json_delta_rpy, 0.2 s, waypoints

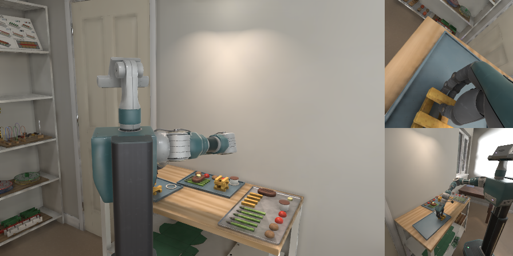R 535 -123 51, 0 2 -100, 77 63 2, 12, tips 15 33 125, 24 60 126, 6 60 126, -10 42 57, -22 41 52. Base. Camera -922 28 691, 95 -24 -22, -24 -97 3

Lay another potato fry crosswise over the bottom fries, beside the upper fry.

{"arm": {"position": {"x": -0.7, "y": -0.2, "z": -5.5}, "grip": 0.00, "thumb": {"thumb_x": 0.4, "thumb_y": 8.0, "thumb_z": -2.0}, "index": {"index_x": -0.5, "index_y": -3.5, "index_z": -1.5}, "middle": {"middle_x": 0.5, "middle_y": -3.4, "middle_z": -1.7}, "ring": {"ring_x": -0.2, "ring_y": 0.2, "ring_z": -0.3}, "little": {"little_x": 0.6, "little_y": -0.8, "little_z": 0.6}}, "base": {"forward": 0.1, "left": 0.0, "turn_left": 0.0}}
